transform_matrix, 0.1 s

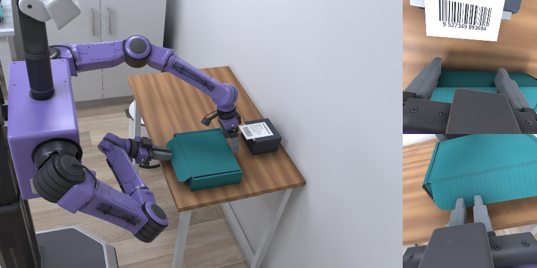R 433 40 40, 93 1 -36, 2 -100 0, 16. L 681 48 51, 21 -20 -96, -3 -98 20, 90. Base. Camera 94 -995 1151, 30 68 -67, 95 -29 13
right matrix: 0.359 0.015 0.933 0.433 0.006 -1.000 0.014 0.040 0.933 0.000 -0.359 0.040; gripper: 0.016
left matrix: 0.978 -0.028 0.206 0.681 0.015 -0.979 -0.204 0.048 0.207 0.202 -0.957 0.051; gripper: 0.090
base: 0.000 0.000 0.000

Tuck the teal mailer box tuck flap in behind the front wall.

right matrix: 0.285 0.015 0.958 0.439 0.006 -1.000 0.014 0.040 0.959 0.001 -0.285 0.040
left matrix: 0.979 -0.026 0.200 0.679 0.016 -0.979 -0.204 0.047 0.201 0.203 -0.958 0.050
